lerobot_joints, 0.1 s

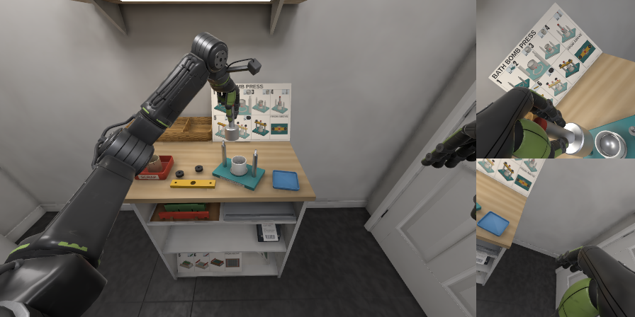R joints 119 61 -73 121 -88 101 -120, 390 -233 303, 0 0 -100, 100 0 0, 96, tips 15 -12 123, 21 106 124, 4 106 125, -13 107 122, -28 104 102. L joints 89 28 -48 72 50 -97 30, 631 217 255, 0 1 -100, -100 -4 0, 12, tips 16 -31 124, 24 -58 125, 6 -58 126, -10 -43 56, -22 -42 51. Torso joints 361. Camera 106 26 494, 76 24 -60, 30 -95 0
{"right_j1.pos": 119.0, "right_j2.pos": 60.7, "right_j3.pos": -72.6, "right_j4.pos": 121.0, "right_j5.pos": -88.1, "right_j6.pos": 100.7, "right_j7.pos": -120.0, "right_grip.pos": 100, "right_thumb_x.pos": 15.0, "right_thumb_y.pos": -12.0, "right_thumb_z.pos": 123.1, "right_index_x.pos": 21.1, "right_index_y.pos": 105.6, "right_index_z.pos": 124.2, "right_middle_x.pos": 4.0, "right_middle_y.pos": 106.2, "right_middle_z.pos": 125.3, "right_ring_x.pos": -12.5, "right_ring_y.pos": 106.7, "right_ring_z.pos": 121.6, "right_little_x.pos": -28.1, "right_little_y.pos": 104.4, "right_little_z.pos": 102.2, "left_j1.pos": 88.6, "left_j2.pos": 28.3, "left_j3.pos": -48.4, "left_j4.pos": 72.3, "left_j5.pos": 50.4, "left_j6.pos": -97.4, "left_j7.pos": 30.4, "left_grip.pos": 12, "left_thumb_x.pos": 15.8, "left_thumb_y.pos": -31.5, "left_thumb_z.pos": 124.0, "left_index_x.pos": 23.6, "left_index_y.pos": -57.7, "left_index_z.pos": 124.9, "left_middle_x.pos": 6.3, "left_middle_y.pos": -58.5, "left_middle_z.pos": 125.8, "left_ring_x.pos": -10.2, "left_ring_y.pos": -42.7, "left_ring_z.pos": 55.7, "left_little_x.pos": -21.9, "left_little_y.pos": -41.7, "left_little_z.pos": 50.9, "t1.pos": 360.5}

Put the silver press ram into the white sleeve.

{"right_j1.pos": 119.0, "right_j2.pos": 60.7, "right_j3.pos": -72.7, "right_j4.pos": 121.0, "right_j5.pos": -88.1, "right_j6.pos": 100.7, "right_j7.pos": -120.0, "right_grip.pos": 100, "right_thumb_x.pos": 14.9, "right_thumb_y.pos": -11.9, "right_thumb_z.pos": 123.1, "right_index_x.pos": 21.1, "right_index_y.pos": 105.6, "right_index_z.pos": 124.3, "right_middle_x.pos": 3.9, "right_middle_y.pos": 106.2, "right_middle_z.pos": 125.3, "right_ring_x.pos": -12.6, "right_ring_y.pos": 106.7, "right_ring_z.pos": 121.6, "right_little_x.pos": -28.2, "right_little_y.pos": 104.3, "right_little_z.pos": 102.2, "left_j1.pos": 84.6, "left_j2.pos": 27.4, "left_j3.pos": -49.7, "left_j4.pos": 76.5, "left_j5.pos": 49.7, "left_j6.pos": -96.1, "left_j7.pos": 34.1, "left_grip.pos": 0, "left_thumb_x.pos": 16.6, "left_thumb_y.pos": -46.6, "left_thumb_z.pos": 119.2, "left_index_x.pos": 22.3, "left_index_y.pos": -51.5, "left_index_z.pos": 123.0, "left_middle_x.pos": 5.8, "left_middle_y.pos": -50.2, "left_middle_z.pos": 122.2, "left_ring_x.pos": -10.3, "left_ring_y.pos": -43.0, "left_ring_z.pos": 55.4, "left_little_x.pos": -21.4, "left_little_y.pos": -41.7, "left_little_z.pos": 50.9, "t1.pos": 360.9}
